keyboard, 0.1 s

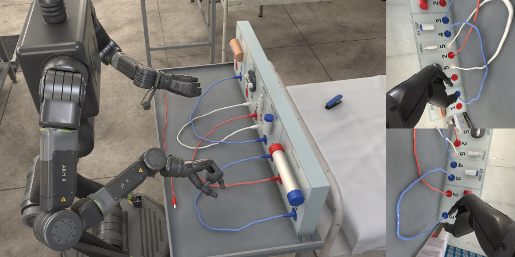R 60 958 741, 65 57 -49, 64 -6 77, 11, tips 15 29 124, 15 65 125, 6 44 74, -10 40 66, -21 40 60. L -7 957 1216, 47 58 67, -84 7 54, 10, tips 15 -29 124, 15 -65 125, 7 -43 74, -10 -40 66, -21 -39 60. Base. Camera 1064, -1 69 72, 100 1 0

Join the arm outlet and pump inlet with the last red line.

R> a11 f1 w4 e4 L> a12 f1 w20 q4 x1
